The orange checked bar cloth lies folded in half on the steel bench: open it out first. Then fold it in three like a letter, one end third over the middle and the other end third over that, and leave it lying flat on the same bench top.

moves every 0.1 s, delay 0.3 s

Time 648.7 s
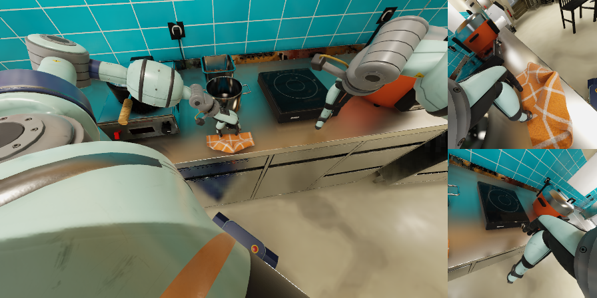C556 R568576332500600500557500582096t515488623i521606624m504606625r487607622e610520250 L504629356502600501401502488034t512487624i515420625m507457574r490459566e405544336

L504505470e510508505
L503505470499498500500t508499501e512507506
L503505472t509499501
L502505481499499499500t509499500
L499505493
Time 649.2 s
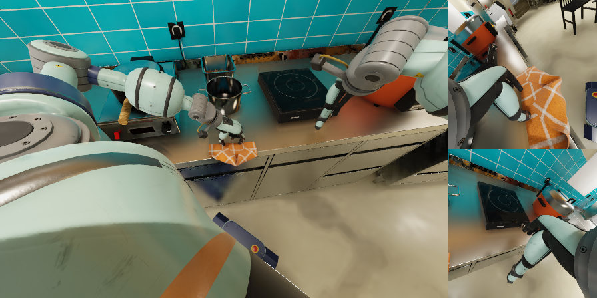C556 R568576332500600500557500582096t515488623i521606624m504606625r487607622e610520250 L507629343502600501401502485033t511486624i515420625m507457574r490459566e405546335

L496505510
L493505525t505500500i499500500
L492505534
L492505536t497501501
L492505535t495501501
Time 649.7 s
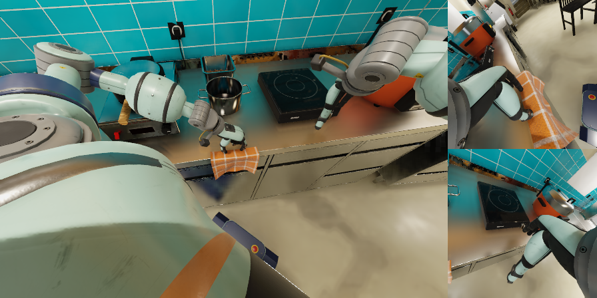C555 R568576332500600500557500582096t515488623i521606624m504606625r487607622e610520250 L508629338502600500401502485033t520486624i516420625m507457574r490459566e406547336

L491505535t493502501
L491505535t491502501
L491505535t491502500
L491505535501500499500t492501500
L492505532t494501500
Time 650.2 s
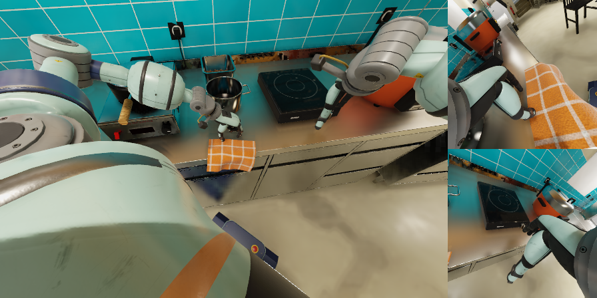C555 R568576332500600500557500582096t515488623i521606624m504606625r487607622e610520250 L505629355502600500401502484032t522485624i515420625m507457574r490459566e406544337

L495504520
hold
hold
hold
L497500498t499499500
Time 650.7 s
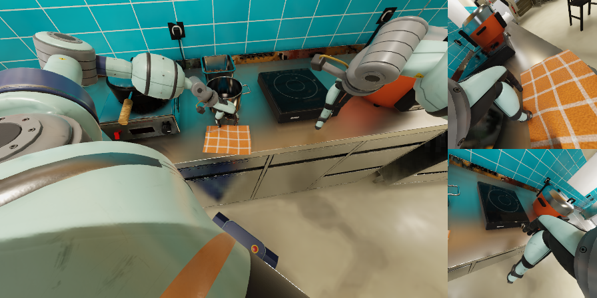C555 R568576332500600500557500582096t515488623i521606624m504606625r487607622e610520250 L502629372502600500401502484035t514488625i514420625m507457574r490459566e409544338

L497496498t500499500
L498491498
L499487497t502500500
L500483490t502500500e506494504
L500480483500500501500t502500500
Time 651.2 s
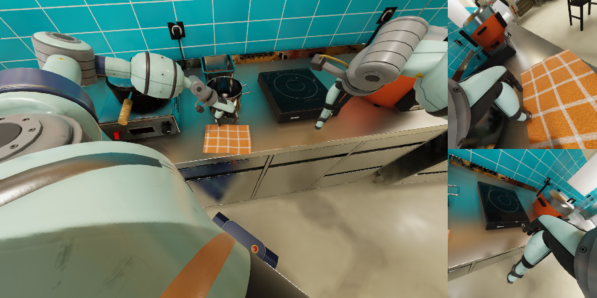C556 R568576332500600500557500582096t515488623i521606624m504606625r487607622e610520250 L501628372502600500401502484034t512487625i514420625m507457574r490459566e408543337

L499479480
L498480479
L498480479500500501500
L498481481
L499487487499500501500
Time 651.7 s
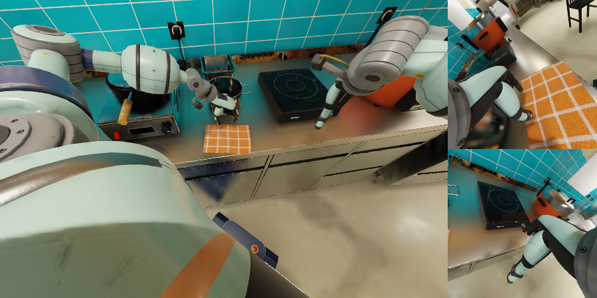C556 R568576332500600500557500582096t515488623i521606624m504606625r487607622e610520250 L501619366502600501401502484034t515487625i514420625m507457574r490459566e404540336

hold
hold
hold
hold
hold
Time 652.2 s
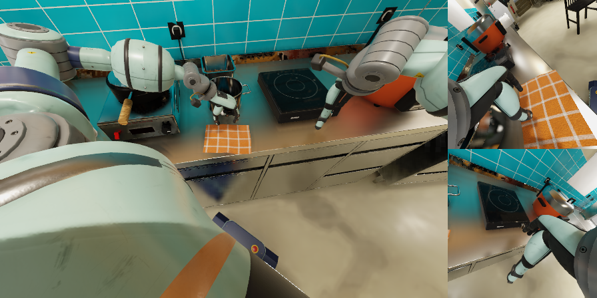C556 R568576332500600500557500582096t515488623i521606624m504606625r487607622e610520250 L501613360500600500401500484034t515487625i514420625m507457574r490459566e401538333

Lt500501500i501499500m500500501
Lt500506501i502492501m499499512r500502505
Lt500515501i504485501m498488533r499500525
Lt501521499i505479499m498458546r498473550
Lt501518497i504486498m499446536r498445549
Li503491498m500457515r498437526
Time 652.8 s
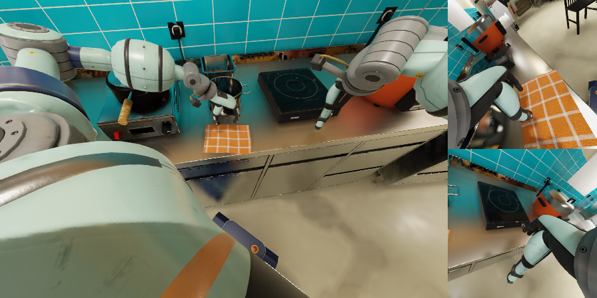C556 R568576332500600500557500582096t515488623i521606624m504606625r487607622e610520250 L501613360500600500401500484037t515489625i515417626m506457578r490460567e401538333

Li501496499m500475502r500466505
Lm500488500r500483497
Lr500493498
L500500498t500492502i500502501m500502500r500499499
L502502494t500489501i500505501m500507499r500506500
